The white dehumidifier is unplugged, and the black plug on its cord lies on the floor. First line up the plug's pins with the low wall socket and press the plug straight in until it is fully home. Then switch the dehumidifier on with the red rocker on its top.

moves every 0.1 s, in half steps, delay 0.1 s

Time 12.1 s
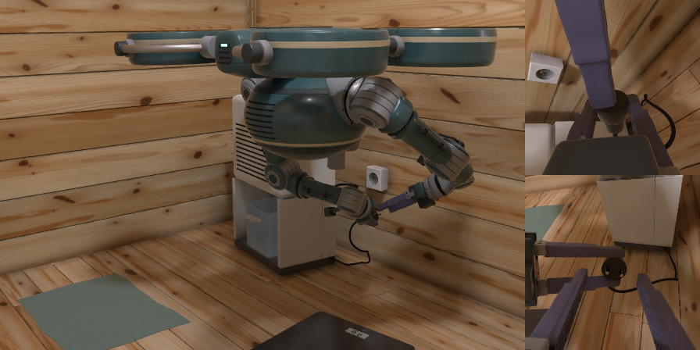C515 R580635652428551547566530569056e599582580 L577639657539544581521581445034e511603643

R470524522 L500500502
R486512512
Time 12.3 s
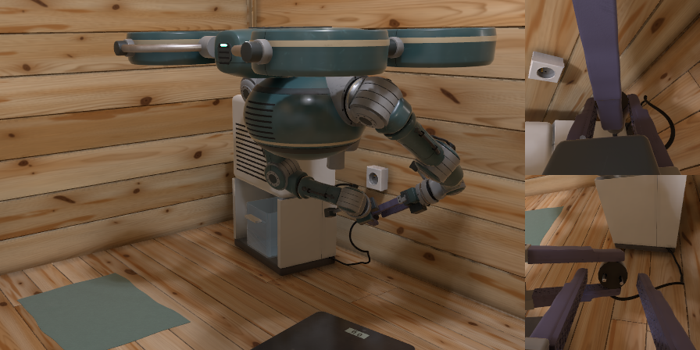C515 R576638655428551547566530569056e597583582 L576639657539544581521581445034e511603643

hold
L502500498
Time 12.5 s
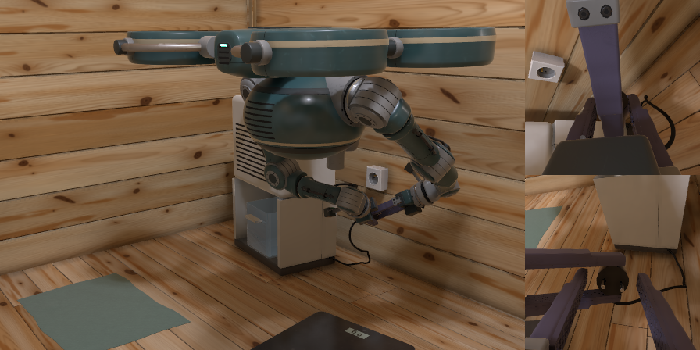C515 R575639656428551547566530569056e596583583 L576639657539544581521581445034e511603643

hold
R500500500
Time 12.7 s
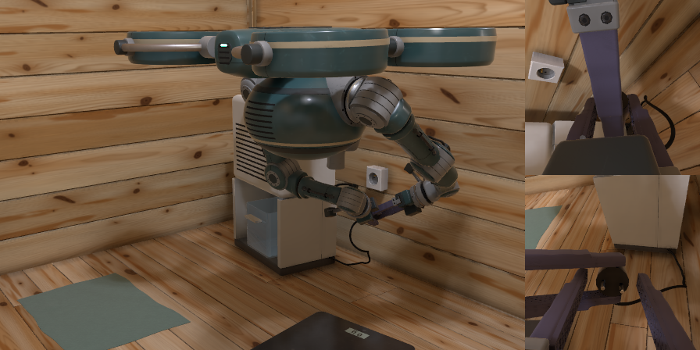C515 R575639655428551547566530569056e596583583 L577639657539544581521581445034e511603643

R500500500500500500460
R500500500500500500460
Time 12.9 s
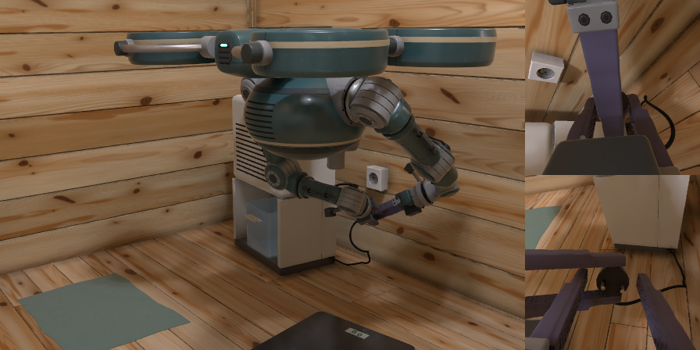C515 R575639656428551547566530569056e596583583 L576640657539544581521581445034e511603644

R500500498500500500460
hold
